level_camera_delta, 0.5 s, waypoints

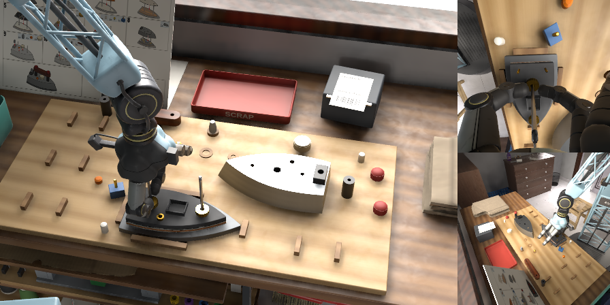R -165 1024 903, 2 100 4, 29 -4 96, 15, tips 0 -21 160, 30 127 154, 0 18 161, -30 126 155. Base. Camera 1088, -1 71 71, 100 2 0

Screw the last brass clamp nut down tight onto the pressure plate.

R497500500500376500501t500498502i500501499m500500500r500499501 B500500500
